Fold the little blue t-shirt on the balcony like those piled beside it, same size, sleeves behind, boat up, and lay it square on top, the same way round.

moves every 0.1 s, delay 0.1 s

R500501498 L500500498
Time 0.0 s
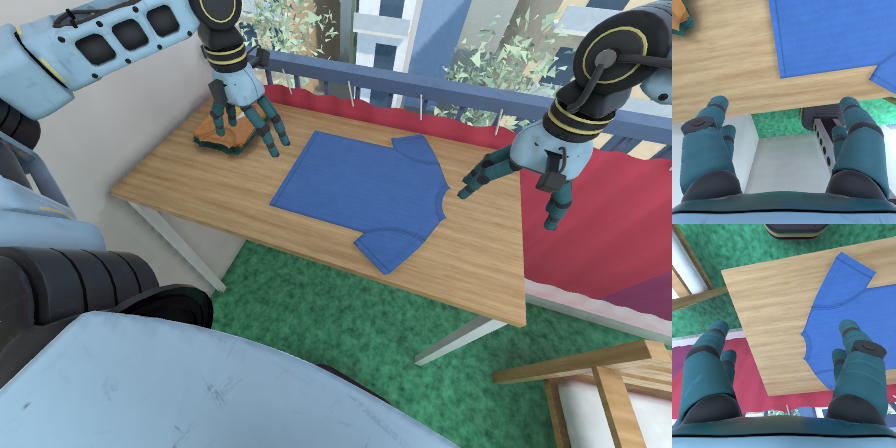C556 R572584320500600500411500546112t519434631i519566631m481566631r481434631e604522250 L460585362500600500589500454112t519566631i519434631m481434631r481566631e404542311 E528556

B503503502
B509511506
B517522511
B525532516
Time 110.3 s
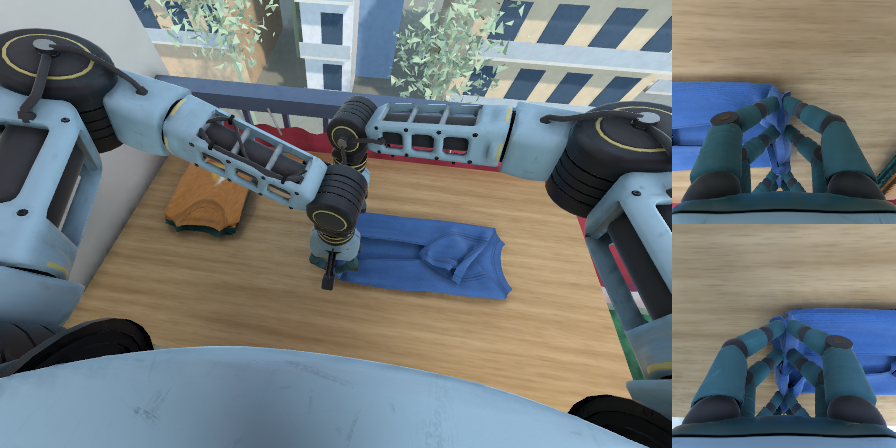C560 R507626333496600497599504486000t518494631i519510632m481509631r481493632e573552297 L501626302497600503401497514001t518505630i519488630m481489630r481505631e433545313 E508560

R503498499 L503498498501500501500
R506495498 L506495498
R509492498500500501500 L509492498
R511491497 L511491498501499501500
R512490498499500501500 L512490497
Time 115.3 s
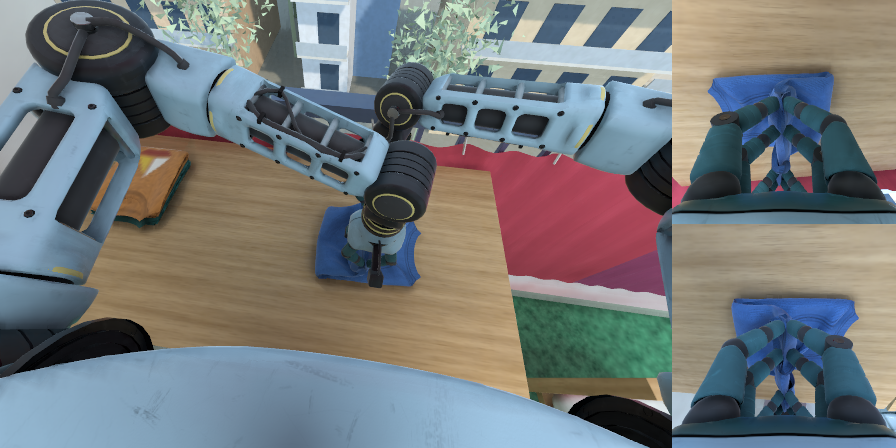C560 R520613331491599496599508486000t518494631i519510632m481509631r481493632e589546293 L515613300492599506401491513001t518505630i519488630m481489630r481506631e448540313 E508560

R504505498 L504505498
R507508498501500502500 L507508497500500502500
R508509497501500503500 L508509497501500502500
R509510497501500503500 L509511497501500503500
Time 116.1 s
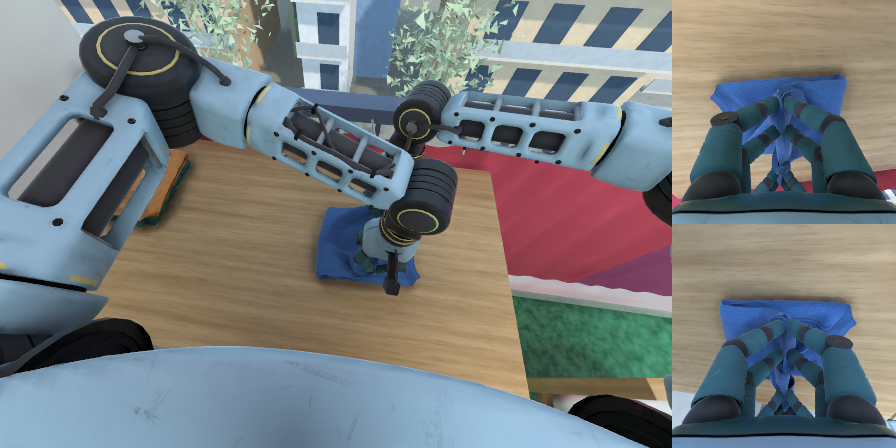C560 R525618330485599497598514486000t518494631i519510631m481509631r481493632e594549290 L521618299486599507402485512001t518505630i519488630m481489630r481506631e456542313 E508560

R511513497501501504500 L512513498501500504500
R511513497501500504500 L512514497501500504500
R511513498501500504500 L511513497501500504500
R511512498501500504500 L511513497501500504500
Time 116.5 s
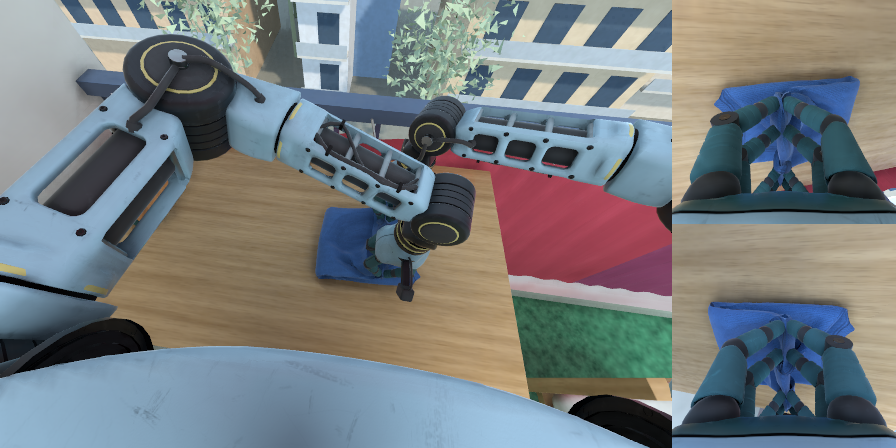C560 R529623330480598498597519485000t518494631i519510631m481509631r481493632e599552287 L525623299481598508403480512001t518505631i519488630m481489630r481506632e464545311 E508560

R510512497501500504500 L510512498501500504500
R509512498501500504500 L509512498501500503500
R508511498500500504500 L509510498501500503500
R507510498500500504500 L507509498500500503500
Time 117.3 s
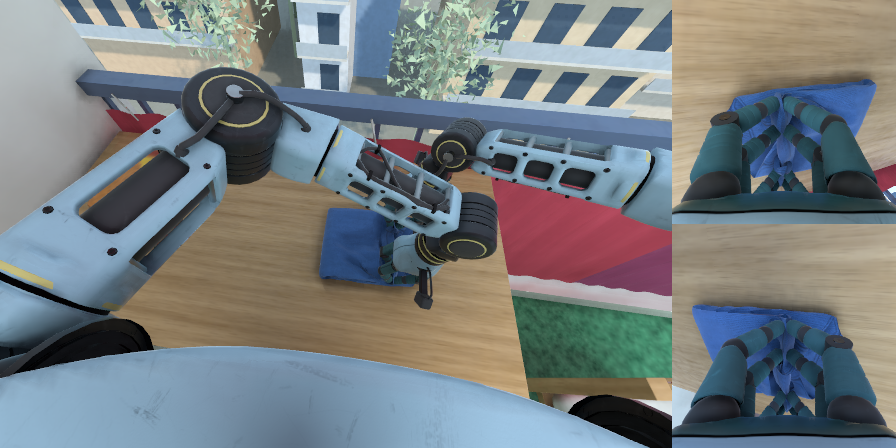C560 R535629329472596499595527486000t518494631i519510631m481509631r481493632e605556282 L530629298473596508405473512001t518505631i519489630m481489630r481506632e474551307 E508560

hold
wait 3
L498501499
hold
hold
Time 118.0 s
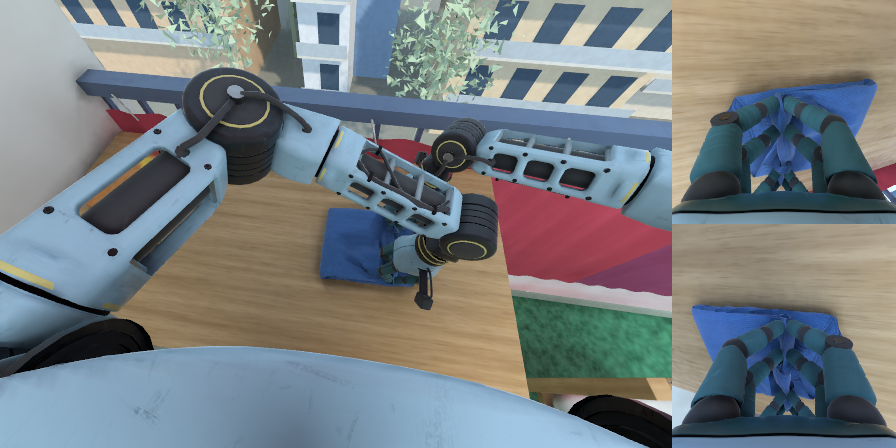C560 R535629329472596499595527486000t518494631i519510631m481509631r481493632e606556282 L531629298474596509405473512001t518505631i519489630m481489630r481506632e475551307 E508560

hold
R500502499500500501500 L500501499500500501500
R501503499501501502500 L501502499500500502500
R503503499501501503500 L501503499500500503500
R504503499501501504500 L502504499500500504500
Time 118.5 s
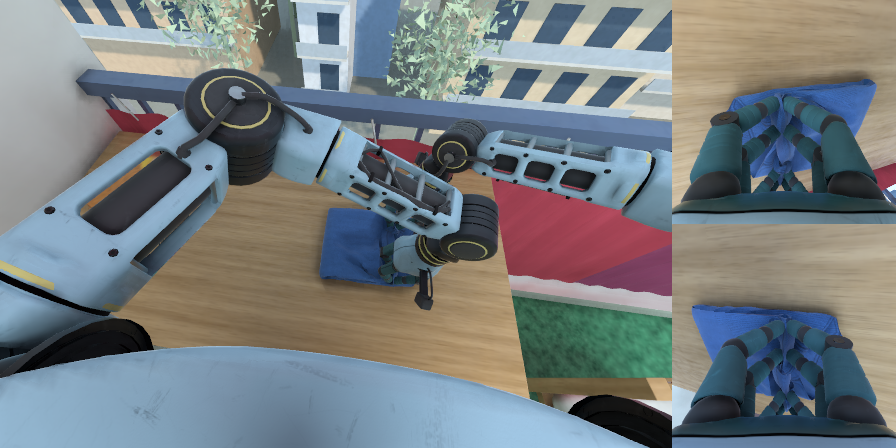C560 R535629329471596499595528486000t518494631i519510631m481509631r481493632e606556281 L531629298473596509405472512001t518505631i519489630m481489630r481506632e475551307 E508560

R504504499501500504500 L502504498501500504500
R504504499501500504500 L502504498501500504500
R503504499501500504500 L502504499501500504500
R503504499500500504500 L502504499
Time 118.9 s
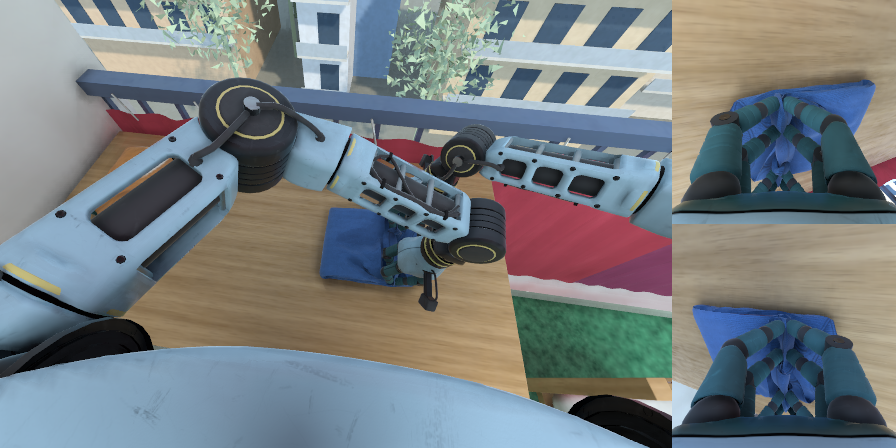C560 R537630329467594500593533485000t518494631i519510631m481509631r481493632e608558279 L531630298468594509406467511001t518505631i519489630m481489630r481506632e479552305 E508560

R503504499500500503500 L501504499501499503500
R502503499501500503500 L501504499501500503500
R501502499 L500503499500500502500
hold
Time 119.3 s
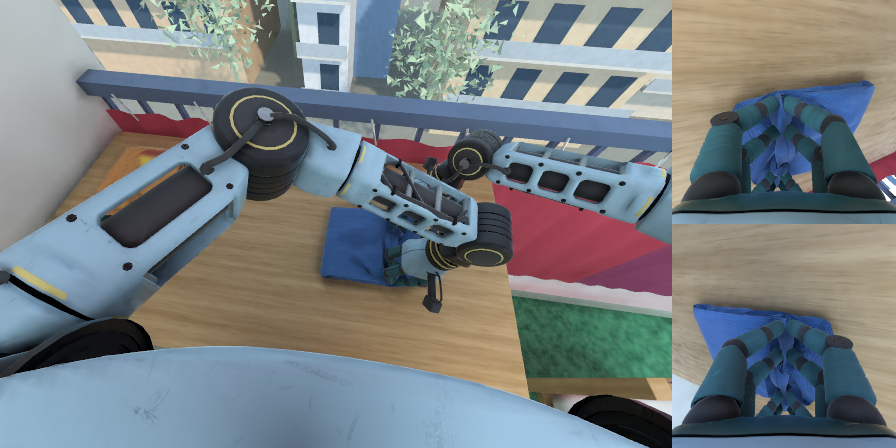C560 R538631329463593500592537485000t518494631i519510631m481509631r481493632e610559277 L532632298464593510408463511001t518505631i519489630m481489630r481506632e482554303 E508560

R500501499
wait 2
Rt500523486i500466477m500467477r500534475 Lt500479487i500532480m500531480r500468476
Rt500507494i500484490m500485490r500516489 L500501500t500495495i500515492m500515492r500486490
R499500499499500499500t500488499i500507498m500507499r500491498 L500500500500500499500t500513500i500494500m500494500r500510498
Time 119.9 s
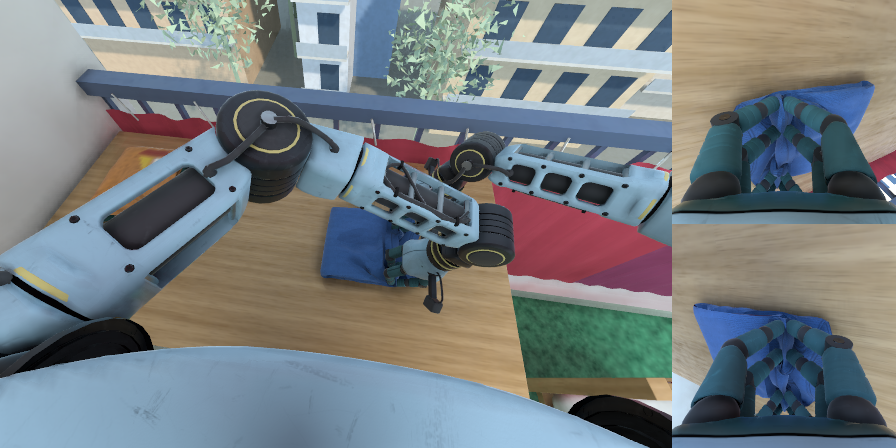C560 R538632329462592501591538486000t518494631i519510631m481509631r481493632e611559276 L532632298463593510408462511001t518506631i519489630m481489630r481506632e482554303 E508560

R499499499t500482500i500516500m500516500r500483499 Lt500519500i500486501m500485501r500519499
R500498499t500480501i500519501m500518501r500481500 L500498500t500520501i500482502m500483502r500520500
R500498499500500499500t500489501i500513502m500513501 L501498499500500499500t500511501i500488502r500514501
R501497499500500498500t500497500i500505500m500505500r500495500 L501497499500500498500t500503500i500495500m500495500r500505500
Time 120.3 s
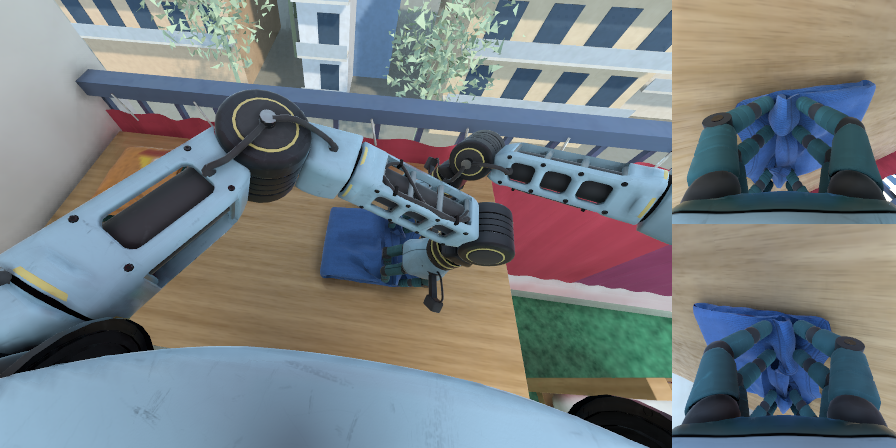C560 R538631329463593500592537485028t518477631i519521631m481521631r481479631e610559277 L533631298464593509408463511028t519523631i519479631m481479631r481521631e482554303 E508560

R501496499i500501500 L501496499t500499500i500499500m500499500
R501494499500500498500t500501500 L501495499m500501500
R501493499 L501494499500500498500
R502492499499500497500 L501493498500500497500
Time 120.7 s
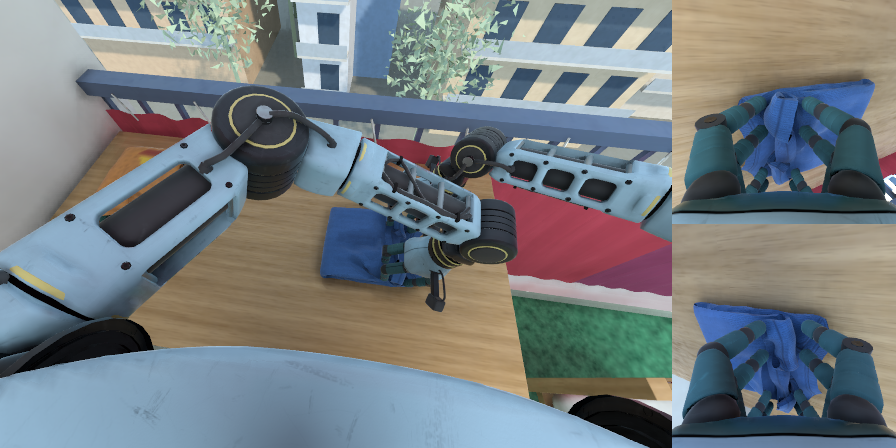C560 R539630329464593500592535485036t518474631i519526631m481526631r481474631e610558277 L533630298466593509407465511036t519526631i519474631m481474631r481526631e481553303 E508560

R503492499499500495500 L501491499500500495500
R504489499499500493500 L500489499500500493500
R505486499499500492500 L500487499499500492500
R506483500499499492500 L500485498499500492500
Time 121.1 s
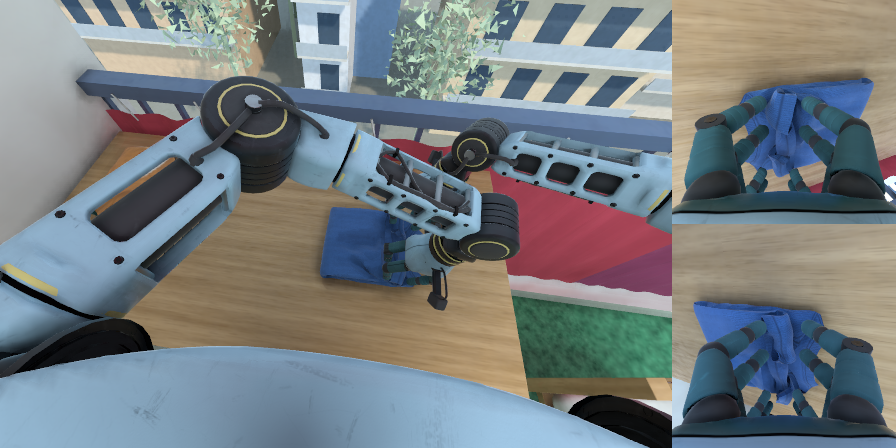C560 R540627329469595499594530485035t518474631i519526631m481526631r481474631e610556277 L534627298471595510405470511035t519526631i519474631m481475631r481526631e479551305 E508560

R507482500499499492500 L501484498499500492500
R508482500498499492500 L501483498499501492500
R508482500498500492500 L501483498499501493500
R507483500499500493500 L501484498499500494500
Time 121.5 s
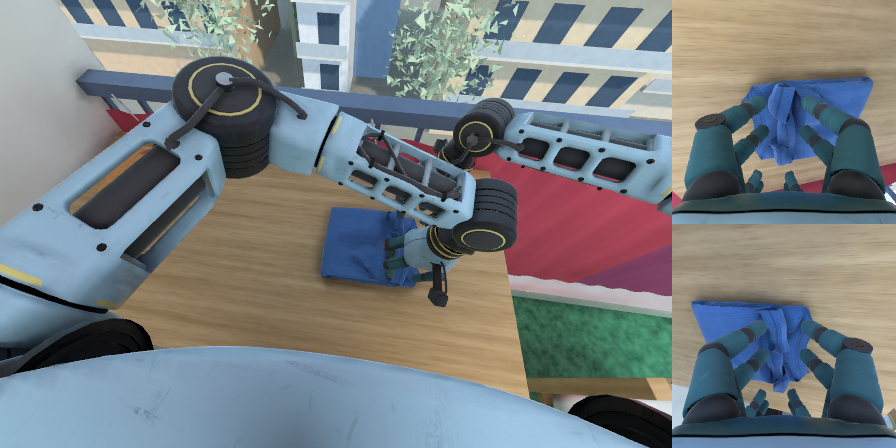C560 R544620329478598498597521485035t518474631i519526631m481526631r481474631e610551278 L535621297481598509403480512035t519526631i519474631m481475631r481526631e473548308 E508560

R506485500499500495500 L500487499499500495500
R504490500 L500492499
R502496500500500498500
hold
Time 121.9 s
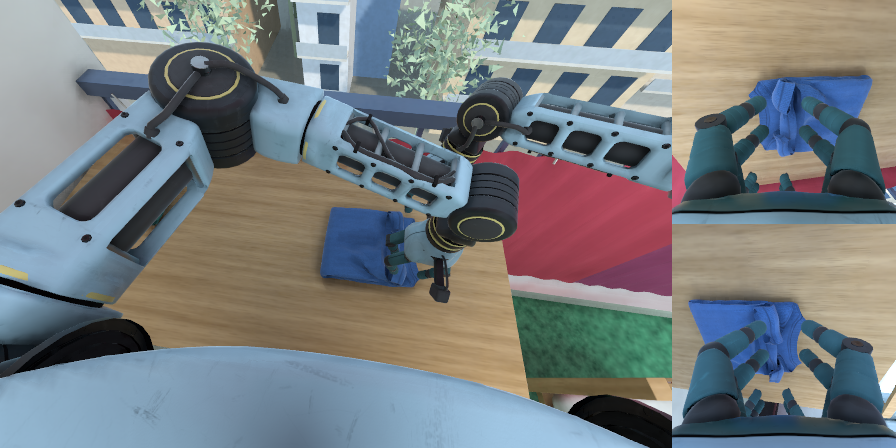C560 R546615329485599496598515485035t518474631i519526631m481526631r481474631e609548279 L536616297487599508402486512035t519526631i519474631m481475631r481526631e470546309 E508560

R499501499
hold
hold
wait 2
R498500499
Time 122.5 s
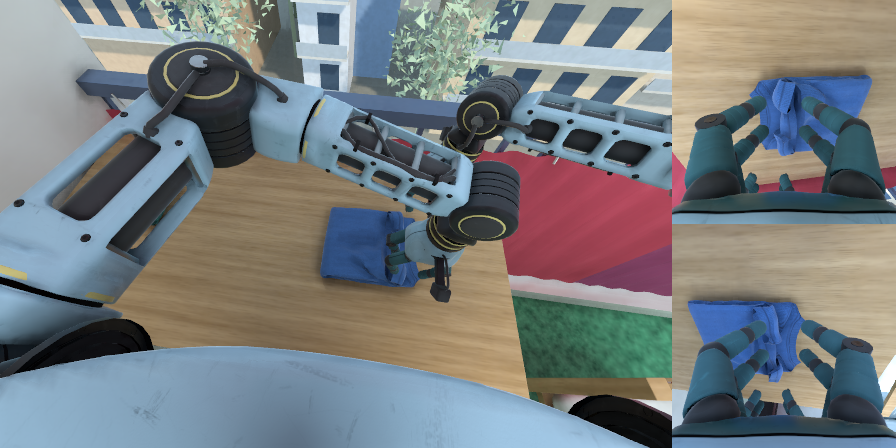C560 R547615329486599497598514485035t518474631i519526631m481526631r481474631e609548279 L536616297487599508402486513035t519526631i519474631m481475631r481526631e470546309 E508560

hold
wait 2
R504498497500503499500e502494498 L495501502e501499500
R509496494500507498500 L490501505499500499500t500495499i500509498m500509498r500492498
R513493491499511498500 L486501507499500498500t500498500i500502500m500502500r500498500
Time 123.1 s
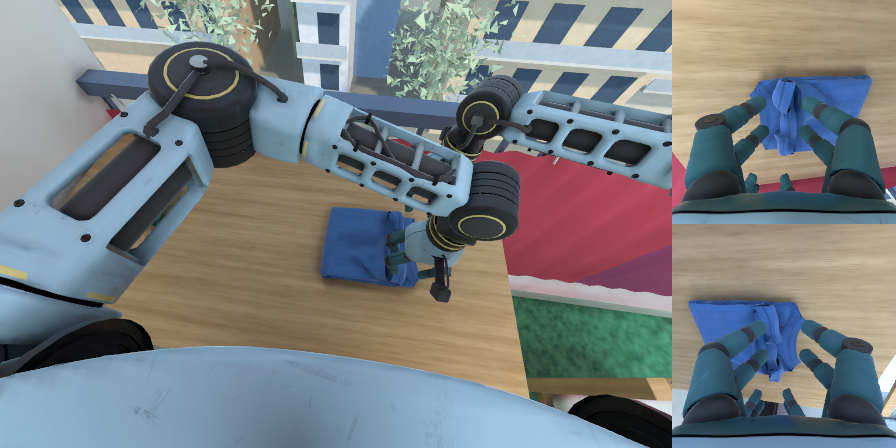C560 R547614329486599497598514484035t518474631i519526631m481526631r481474631e609548279 L536616297487599508402486513035t519526631i519474631m481475631r481526631e470546309 E508560

R515492489499514498500 L484500508499500497500t500493498i500511497m500511497r500489497
R517491487499516497500 L483501509499500498500t500501501i500498501m500497501r500502501
R518491486499517496500 L482501510498500498500
R519490486499518496500 L481501511498500498500
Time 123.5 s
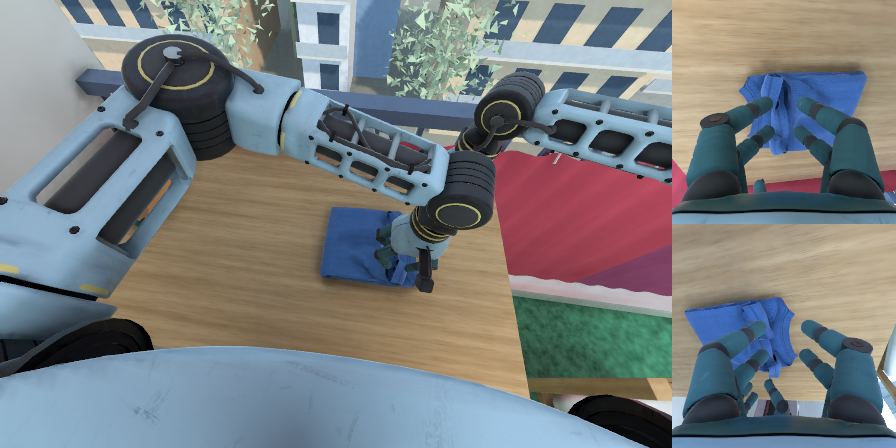C560 R552611326488599498594511469035t518474631i519526631m481526631r481474631e613545274 L531615300490599506401489513023t519521630i519481630m481482630r481519629e463545312 E508560

R519490485499519496500 L480501512498500497500
R519491484499520496500 L479502512499500497500m500499500
R518491484499520496500 L478503511499500497500
R518492484499521495500 L478503511498500498500
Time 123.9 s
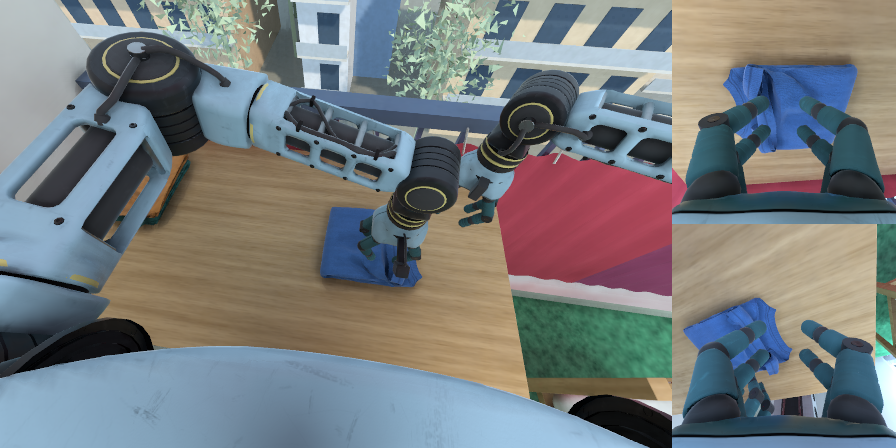C560 R559607321492600500585507448035t518474631i519526631m481526631r481474631e618544268 L524616304493600504401493513031t518524631i519477631m481476631r481523631e454546314 E508560

R517493484499522495500 L478503512498500498500
R516495484498522495500 L478503512498500497500
R514496484498522496500 L478503511498500497500
R513497483499522497500 L478503511498500497500e472499499
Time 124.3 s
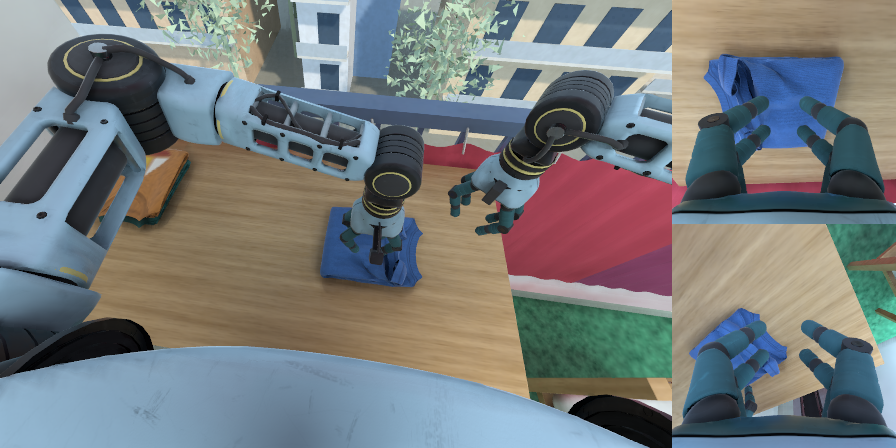C560 R566605315498600501569502427035t518474631i519526631m481526631r481474631e622543262 L517616309497600502401496513031t518524631i519477631m481476631r481524631e444546314 E508560

R512498484499523498500 L479504510499500497500e475498497
R512499484500523499500e507499483 L480506510499500497500e476499497
R510499484500522500500 L480508509499500497500
R509498485500521500500 L481509509499500497500
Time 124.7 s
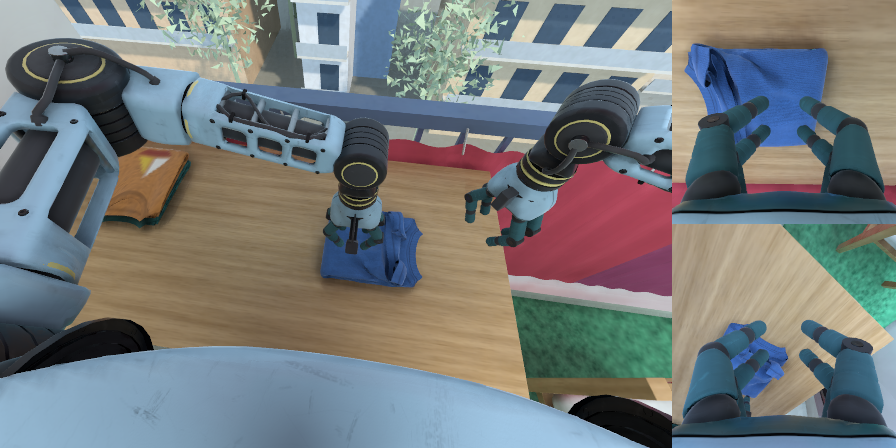C560 R571604310500600500546500411035t518474631i519526631m481526631r481474631e625543256 L510618312501600500401501514031t518524631i519477631m481476631r481524631e435547314 E508560

R508499485499520500500 L482512508500500497500
R507500486499519500500 L484514507500500497500
R505500487499518500500 L485515507500500497500
R504500487500517500500 L486515506
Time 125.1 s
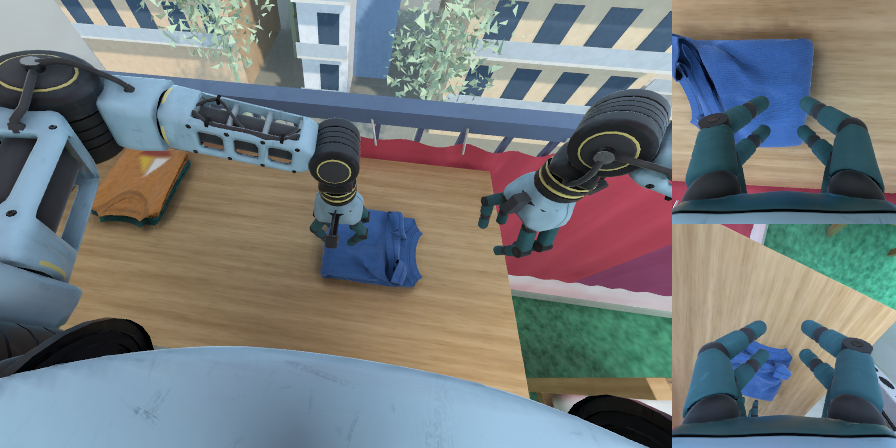C560 R575603305500600500522500402035t518474631i519526631m481526631r481474631e627544249 L504622316505600499401505514031t518524631i519477631m481476631r481524631e427549312 E508560

R503500488500516499500 L487514505500500498500
R503500489500514499500 L489513504500500498500
R502500491499512500500 L490511503500500498500
L493508502
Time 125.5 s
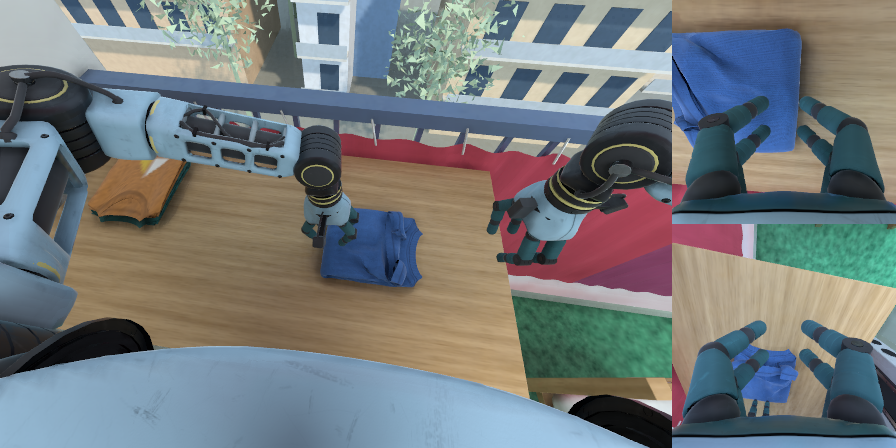C560 R576603301500600500502500400035t518474631i519526631m481526631r481474631e628545245 L499627318508600499401508514031t518524631i519477631m481476631r481524631e422552311 E508560

L496504500
R499501499500501500500
hold
hold
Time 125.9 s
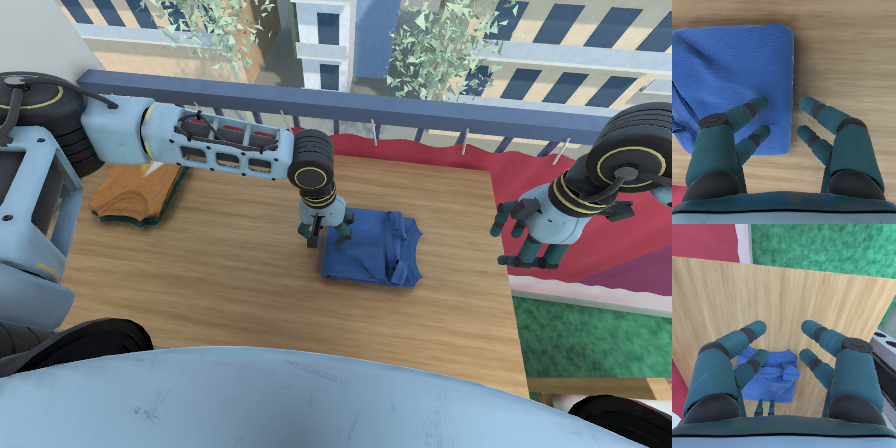C560 R577603300500600500495500400035t518474631i519526631m481526631r481474631e629545244 L498628318509600499401509514031t518524631i519477631m481476631r481524631e420553310 E508560

L500502499
L500504499
L500505499
L500506499
L500507499
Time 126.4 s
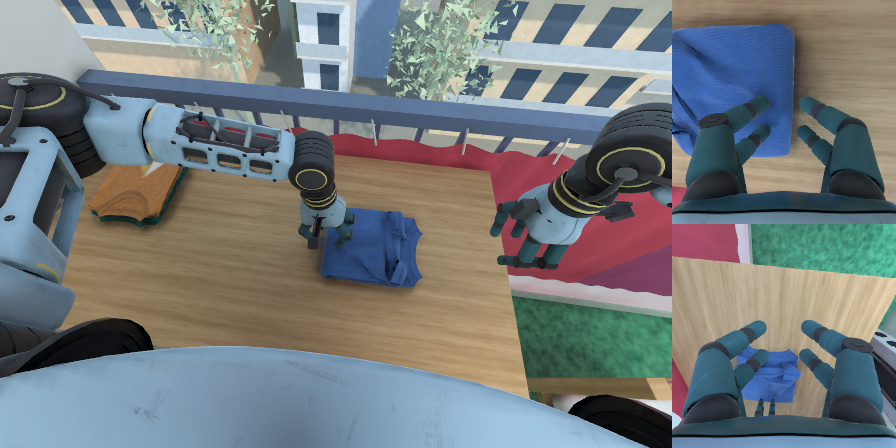C560 R577603300500600500495500400035t518474631i519526631m481526631r481474631e629545244 L498629318509600499401509514031t518524631i519477631m481476631r481524631e420553310 E508560

L500507499
L500507500
L500507500
L499507499
